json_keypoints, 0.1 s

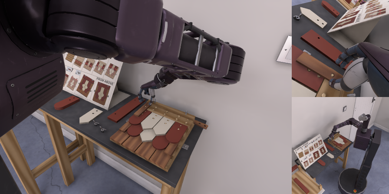R 487 -193 81, -6 4 -100, 42 91 1, 34, tips 12 16 105, 20 63 106, 5 62 105, -8 34 54, -18 32 50. Base. Camera -153 -272 475, 86 11 -50, 16 -98 6
{"arm": {"points": [493.6, -197.5, 201.1, 475.6, -217.6, 81.1, 498.0, -168.8, 81.6], "thumb": [12.4, 16.4, 104.6], "index": [20.0, 62.9, 105.9], "middle": [5.3, 62.3, 105.5], "ring": [-8.4, 34.5, 54.5], "little": [-18.0, 32.4, 49.7]}, "base": [0.0, 0.0, 0.000]}

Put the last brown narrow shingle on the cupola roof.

{"arm": {"points": [492.2, -210.9, 221.5, 471.7, -228.3, 101.5, 500.1, -183.0, 102.0], "thumb": [12.6, 16.5, 104.6], "index": [19.5, 63.6, 106.2], "middle": [5.3, 62.1, 105.4], "ring": [-8.4, 34.4, 55.0], "little": [-17.4, 32.6, 49.3]}}
